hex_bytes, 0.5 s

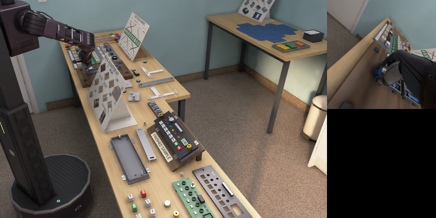R -533 893 1821, 4 100 6, -31 -5 95, 11, tips 11 22 104, 15 55 105, 6 37 55, -8 33 50, -17 32 46. Base. Camera 1707, 0 55 83, 100 0 0

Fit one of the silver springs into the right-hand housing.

7EF808720800800800D8880D8048007F380C80080080382A7FD80282D7ED80983C800800800
